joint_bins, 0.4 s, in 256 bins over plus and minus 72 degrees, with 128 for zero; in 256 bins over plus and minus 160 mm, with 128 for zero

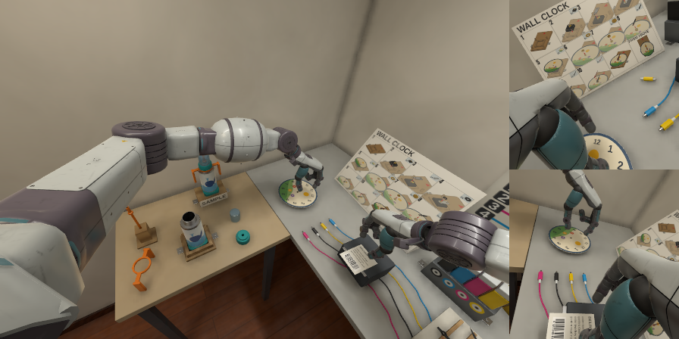R joints 91 62 -100 124 46 -46 60, 578 -161 146, -6 13 -99, 93 36 -1, 28, tips 21 23 153, 22 89 155, 9 54 93. L joints 88 35 -91 78 95 -42 -13, 788 59 104, -12 -8 -99, -62 78 1, 27, tips 21 -25 153, 22 -90 154, 8 -54 93. Torso joints 533. Base. Camera 149 32 718, 69 29 -66, 39 -92 0

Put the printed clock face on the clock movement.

119 97 137 117 109 82 186 57 128 128 128 128 128 128 128 128 128 123 120 139 92 148 114 88 58 128 128 128 128 128 128 128 128 128 128 128 128 128
